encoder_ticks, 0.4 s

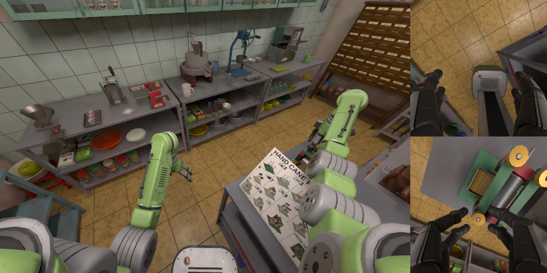R joints 36 62 3 50 64 -153 -121, 577 -554 175, 0 0 -100, -86 51 0, 35, tips 18 -26 146, 18 25 146, -18 25 146, -18 -25 146. L joints -8 -34 89 60 115 154 -147, 435 148 88, 0 0 -100, 0 -100 0, 126, tips 18 74 147, 18 -74 147, -18 -74 147, -18 74 147. Torso joints 683. Base. Camera 114 -1 711, 69 1 -72, 1 -100 0
2454,2756,2080,2616,2781,307,675,35,18,-26,146,18,25,146,-18,25,146,-18,-25,146,1959,1660,3062,2733,3353,3801,370,126,18,74,147,18,-74,147,-18,-74,147,-18,74,147,683,0,0,2048

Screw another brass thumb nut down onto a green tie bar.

2447,2720,2088,2675,2876,201,252,35,18,-26,146,18,25,146,-18,25,146,-18,-25,146,1959,1659,3062,2733,3353,3801,370,126,18,74,147,18,-74,147,-18,-74,147,-18,74,147,683,0,0,2048
